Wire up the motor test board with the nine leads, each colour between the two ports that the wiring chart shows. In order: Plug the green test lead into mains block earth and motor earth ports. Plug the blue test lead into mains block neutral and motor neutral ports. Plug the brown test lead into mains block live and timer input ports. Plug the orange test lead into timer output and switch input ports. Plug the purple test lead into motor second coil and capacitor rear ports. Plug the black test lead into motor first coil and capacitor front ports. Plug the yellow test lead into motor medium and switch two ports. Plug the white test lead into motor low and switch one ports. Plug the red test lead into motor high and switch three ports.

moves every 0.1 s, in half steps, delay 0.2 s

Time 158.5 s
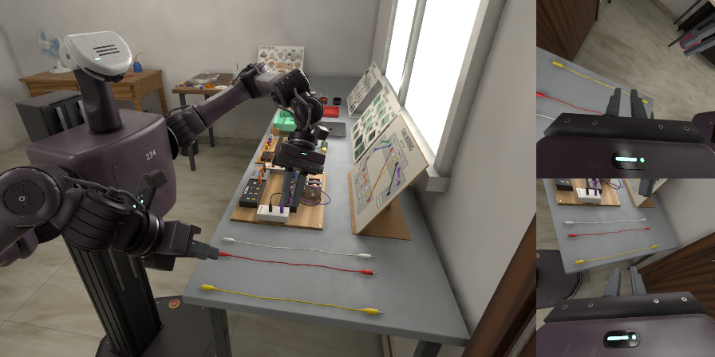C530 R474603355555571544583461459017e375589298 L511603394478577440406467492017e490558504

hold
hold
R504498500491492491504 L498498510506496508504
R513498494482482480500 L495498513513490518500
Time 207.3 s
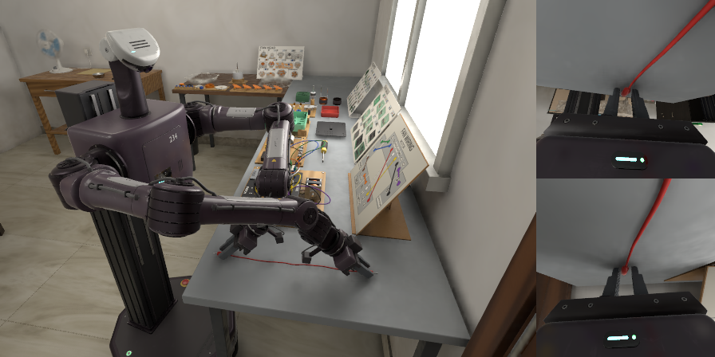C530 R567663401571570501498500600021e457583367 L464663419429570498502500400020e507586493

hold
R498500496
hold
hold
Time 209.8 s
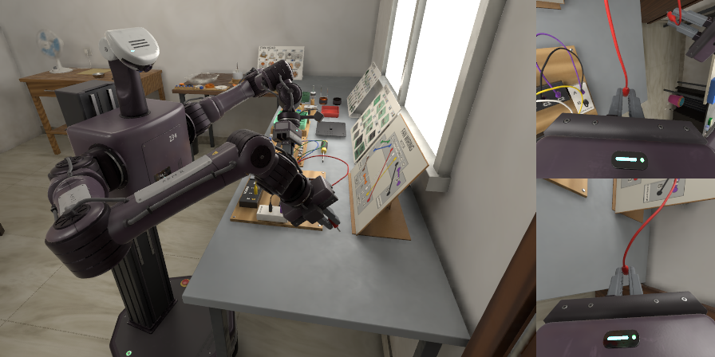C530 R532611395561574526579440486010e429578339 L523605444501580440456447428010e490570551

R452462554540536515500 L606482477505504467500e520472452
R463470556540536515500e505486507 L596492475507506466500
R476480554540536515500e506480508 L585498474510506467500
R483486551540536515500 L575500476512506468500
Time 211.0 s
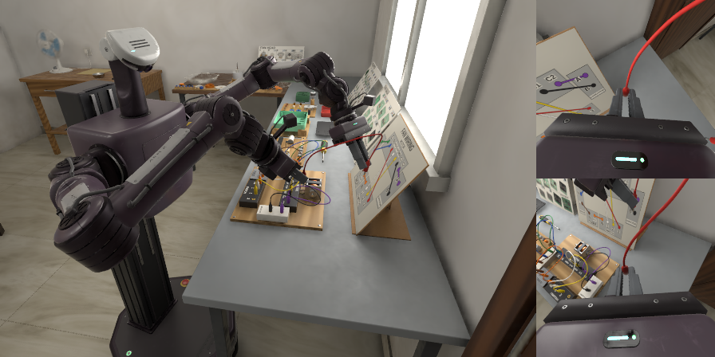C530 R522600421562569537544509411010e435578343 L566601435541580457425503434010e497556526

L497498499499500498500
hold
hold
hold
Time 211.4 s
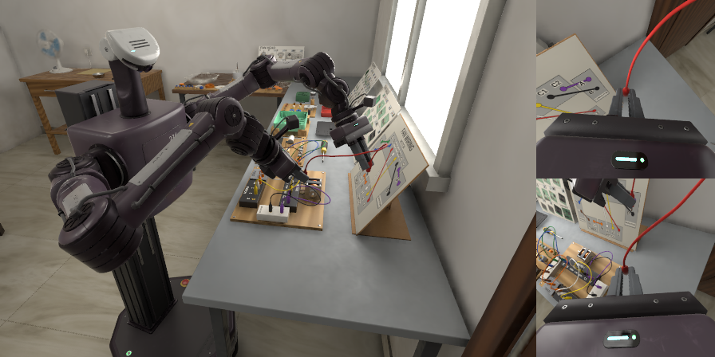C530 R522600422562568538541513410010e435578343 L567600434543580458424506435010e497555526

hold
hold
B499500501
B493499509
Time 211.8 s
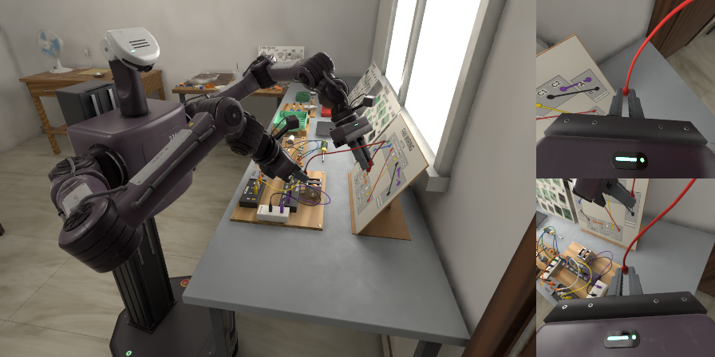C530 R522600422562569538541513410010e435579343 L567601434543580458424506435010e497555526

L496498502 B481498524
B468497540
B458495553
R489494506498502501500 B451494562
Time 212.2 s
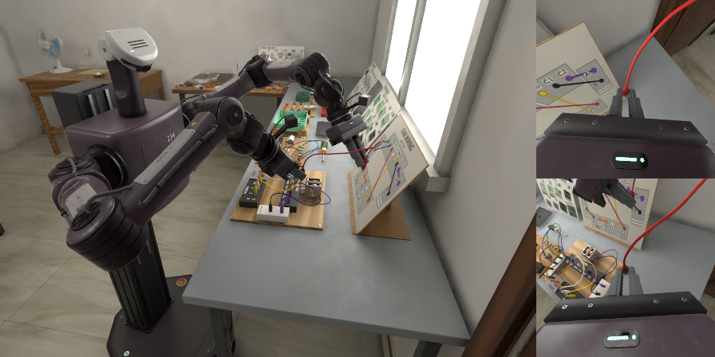C530 R518601432559569542547514413010e436578348 L562601447545580461429506430010e485555535

B448493566
R501500498500500500500 B450493564
B455494557
R503502493 B464496545
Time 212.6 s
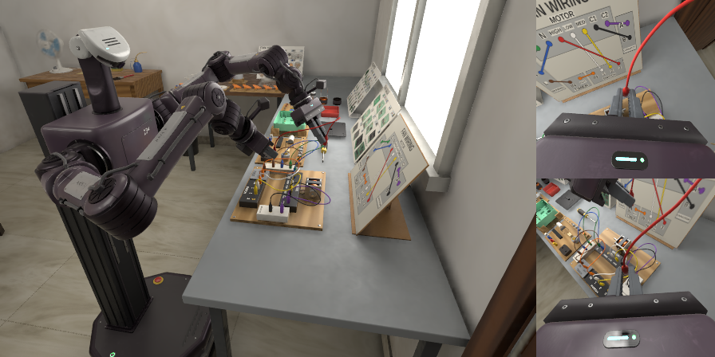C530 R498600462550569552562513423010e435578363 L538600486553580470444506417010e447556556

B476497531
B489499515
hold
hold
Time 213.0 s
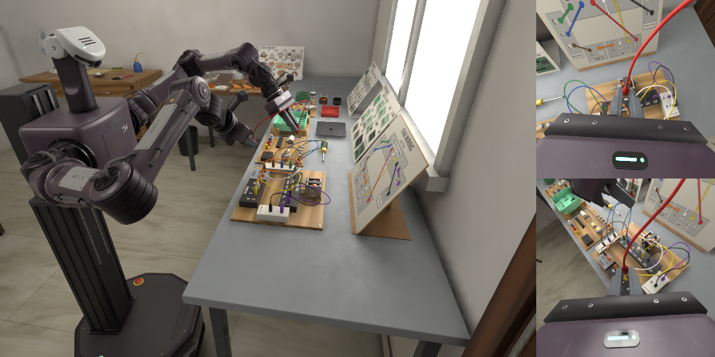C530 R486600475545569557570513430010e434578370 L523600503556580476453506412010e426556563

hold
hold
hold
hold
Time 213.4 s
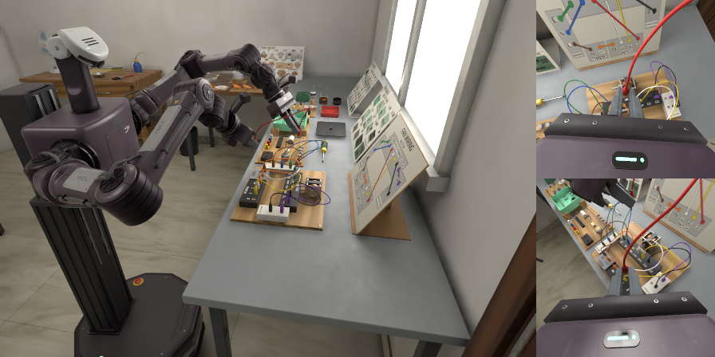C530 R488601475545569557570513430010e434578370 L525601502555580476453506412010e426556563

hold
hold
hold
hold
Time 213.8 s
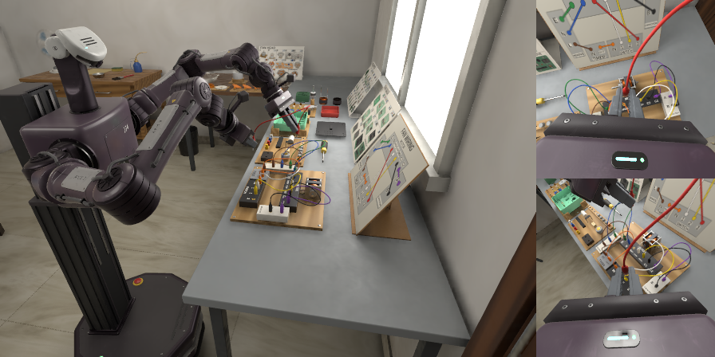C530 R487601475545569557570513430010e434578370 L524601502555580476453506412010e426556563

hold
hold
hold
hold
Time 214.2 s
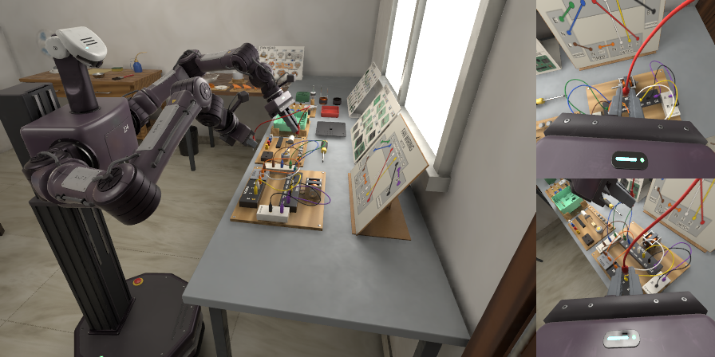C530 R487600475545569557570513430010e434578370 L524601502555580476453506412010e426556563

R496532502 L496532502
R494568504498500498500 L492566506498500498500
R495596510494500494500 L491596513492500494500
R491608517489500491500 L489608517485500489500
R489608515487500491500e511536509 L489608515483500487500
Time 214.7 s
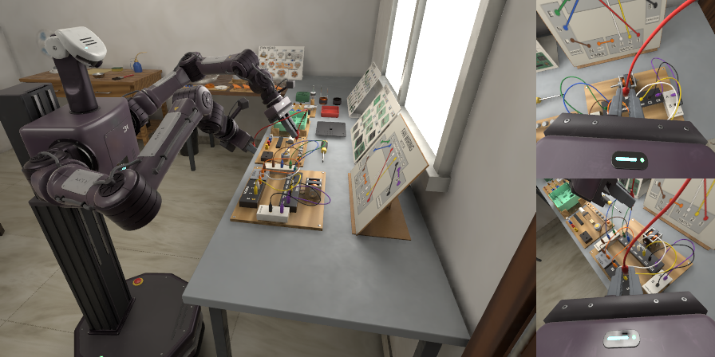C530 R487610475545569556570511429010e435585370 L524610503556579475453506412010e426562569

R490598509487500491500 L489596511485500489500e484554537
R494578500 L492578502492502494500
R496558496498500498500 L496556498
R498532496 L498530496
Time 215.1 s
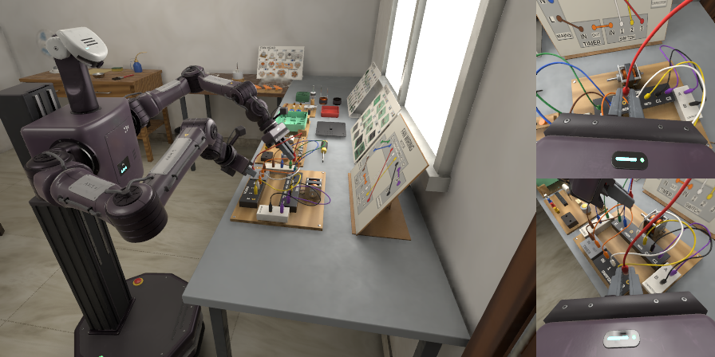C530 R485635479550571550570500429010e436592371 L522635507562571467453500412010e422574578

hold
hold
hold
R498498498
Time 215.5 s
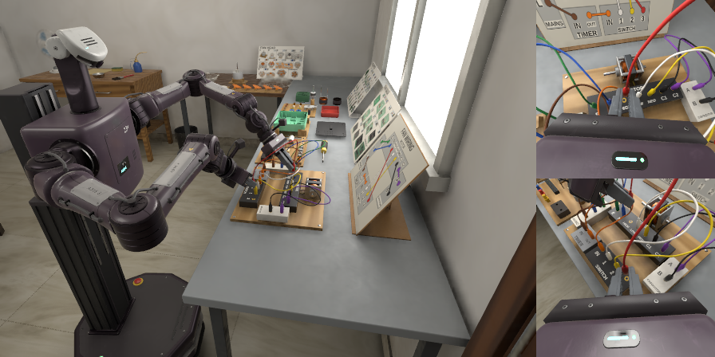C530 R485640478550571550570500429010e435595371 L522639506562571466452500412010e422576578

hold
R500498496
hold
L498498498
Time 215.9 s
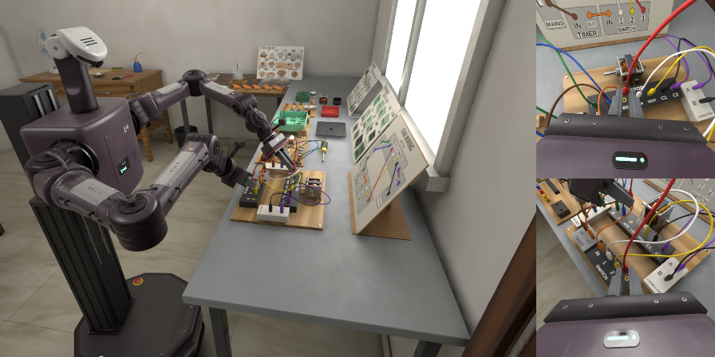C530 R485639478550571550570500429010e435595371 L522639506562571466452500412010e422576578

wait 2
R498518500 L498516498
R498536502 L500534498500498498500
R498536500 L500536500
R498526498 L498528500
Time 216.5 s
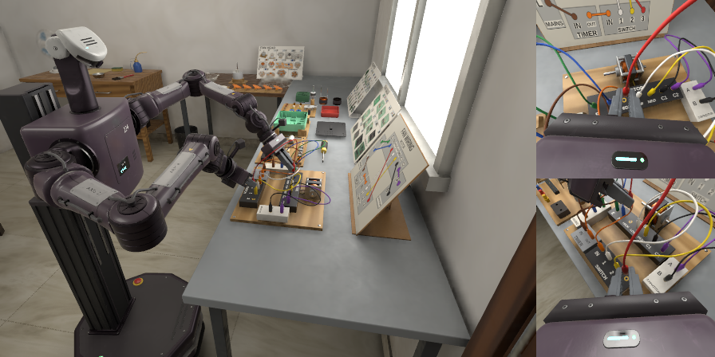C530 R485642478550571550570500429010e435597371 L522642506562571467453500412010e423578578

R496518498 L496518498
R496512498 L496512498
R498510498 L498510498
R498510500 L498510500
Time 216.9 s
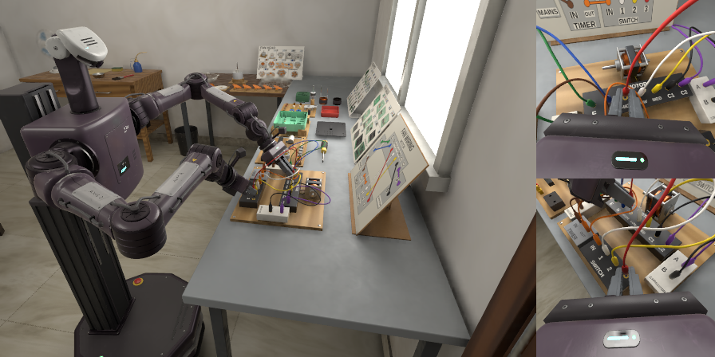C530 R485648478550571550570500429010e435600370 L522648506563570467453500412010e423580578

R498510500 L498510500
R498512500 L498512498
hold
L500512498
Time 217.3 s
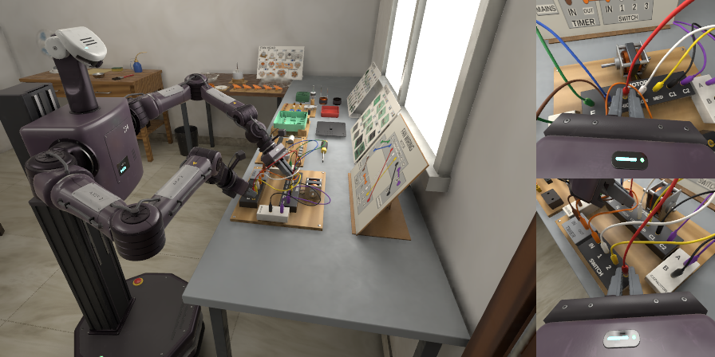C530 R485650478551571550570500429010e434601370 L522649506563570467453500412010e424581578

hold
hold
hold
hold
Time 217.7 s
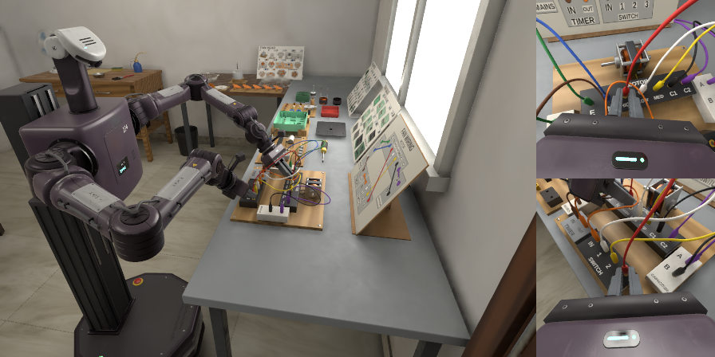C530 R485651478550571550570500429010e434601370 L522650506563570467453500412010e424581578

hold
R500506500 L500512498
R500512500 L500518498
R500518500 L502520498
R500522500 L500522498
R502524500 L502526498
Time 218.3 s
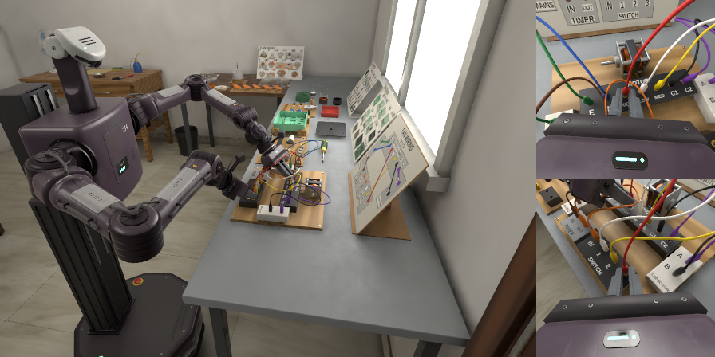C530 R485651478551570550570499429010e434602370 L522651506563570467453500412010e424581578

R502528500 L502528498
hold
L500520500
hold
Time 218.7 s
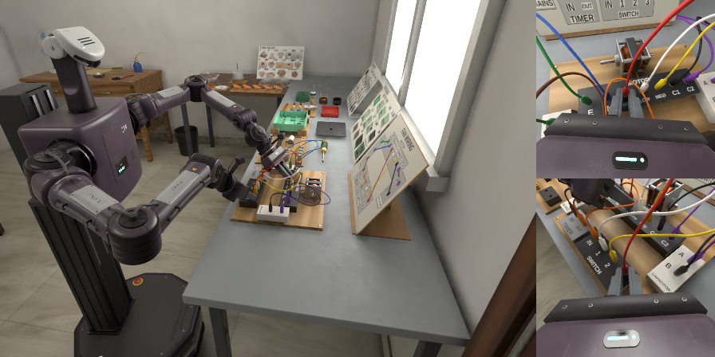C530 R485653478551569550570500429010e434603370 L522652506564569467453500412010e424582577

hold
hold
hold
R500508500e504494504 L500508500
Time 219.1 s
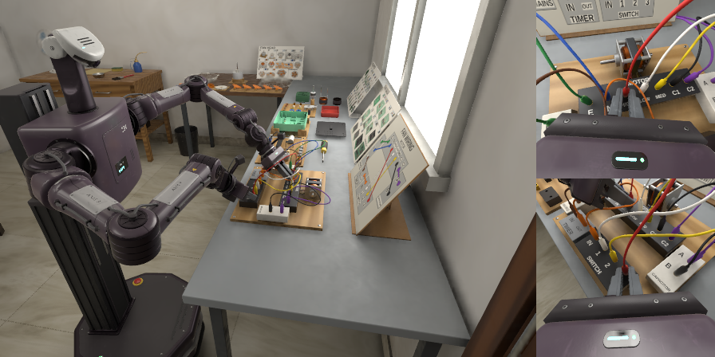C530 R485653478551569550570500429010e434603370 L522652506564569466453500412010e424582577

R500498500e506486502 L500496500
R500496498 L500494500
R500494498 L500494498500500500500
hold
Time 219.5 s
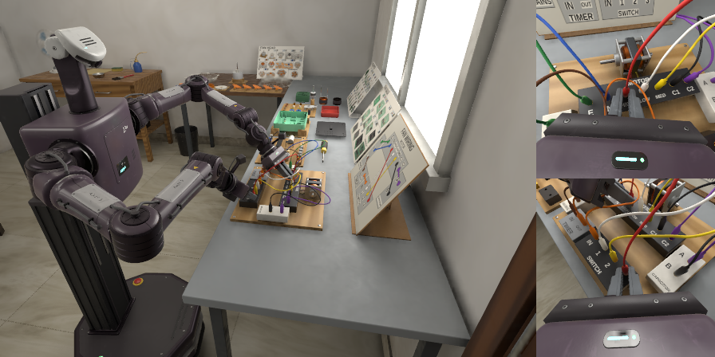C530 R485653478550571550571500429010e434601370 L522652506562571466453500412010e424582577

hold
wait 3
R500498498 L500498500
R500502498502500498510 L500500500500500498510
R500502498500500498507 L500502500500500498507
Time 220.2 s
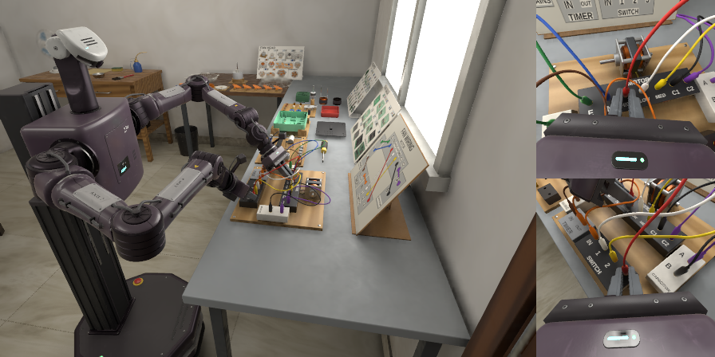C530 R485653478550571550571500429010e434601370 L522652506562571466453499412010e424582578

hold
R500504498500500500500
hold
R498500500
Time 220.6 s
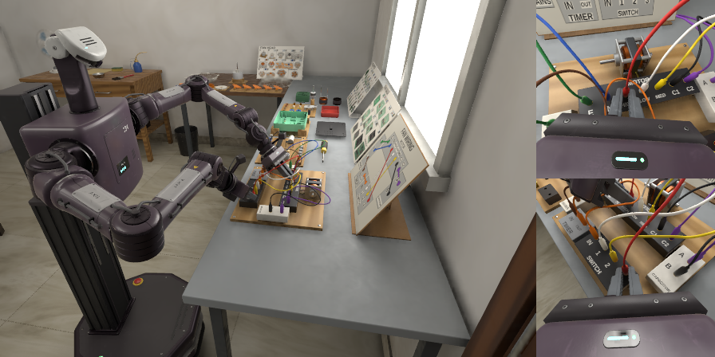C530 R485653478550571550571500429014e434601370 L522652506563570466453500412016e424582578

R494494498 L494496498
R485482491 L488490503
R477468477 L482480507
R464446466 L475466511
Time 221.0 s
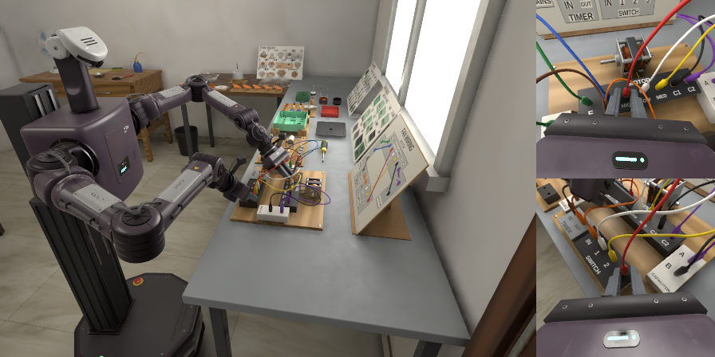C530 R485653478550571550571500429017e434601369 L522652506562570466453500412017e423582578

R454428458 L469450514
R454412456 L469432514e471474518
R458404460500500500540 L473416513500500500540
R468400472500500500540e485442485 L478402509500500500540
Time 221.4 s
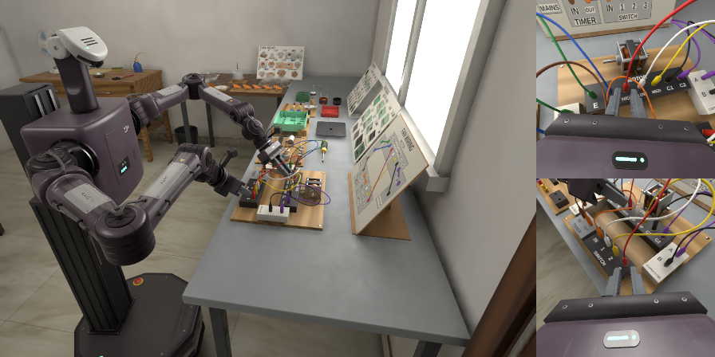C530 R477640470550571550571500429017e429594361 L516644509563570466453500412017e417578583

R481402483500500502540 L486392507500500502540
R490406493500500502540 L494388502500500502540
R496414496498500500540 L498392500500500500540
R498424500498500500540e499444510 L498404498500500500540
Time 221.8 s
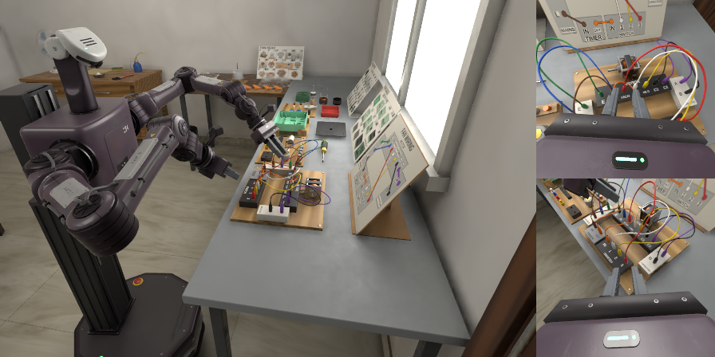C530 R472616465550570550570500429043e426583359 L513619511563570466453499412046e413572584

R498438500500500500540e492448506 L498422498500500500540
R498464500500500500540e496474502 L498456498500500500540
R498490498500500500540 L498486498502500500539
R500500498500500500533
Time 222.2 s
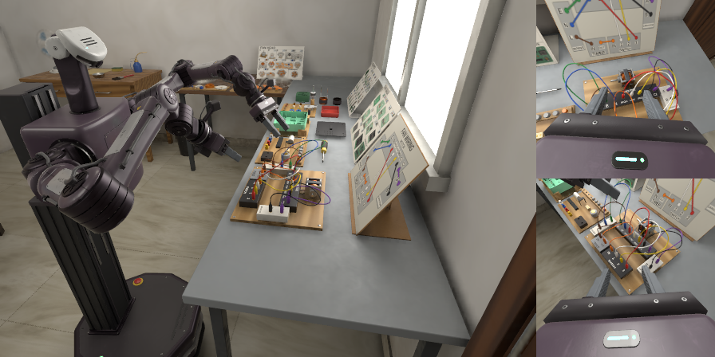C530 R472603465550571550570500429070e425573361 L512603511563570466453499412078e413566582

hold
L498498500
hold
hold
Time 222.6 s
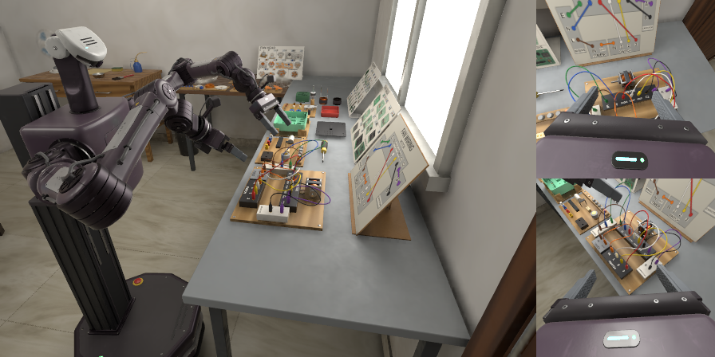C530 R472603464550571550570500429110e425573361 L513603511562570466453500412110e413566582

hold
hold
hold
hold
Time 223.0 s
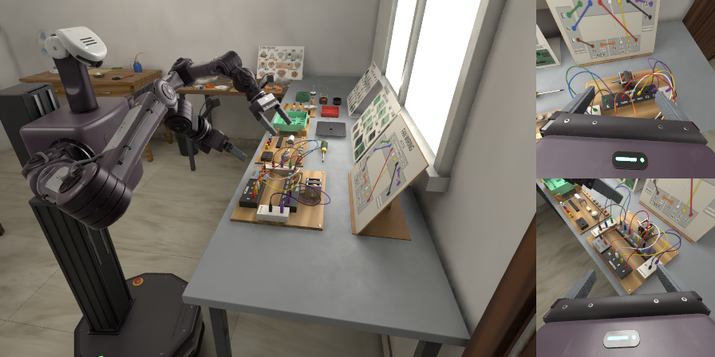C530 R472603465550571550570500429110e425573361 L513602511563570466453500412110e413566582

hold
hold
hold
hold
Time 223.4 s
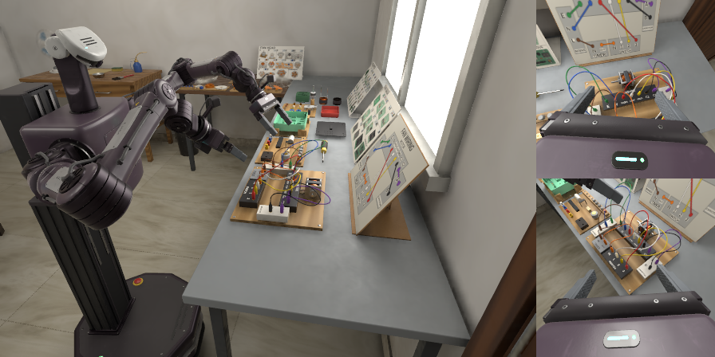C530 R472603465550571550570500429110e425573361 L513602511563570466453500412110e413566582

done
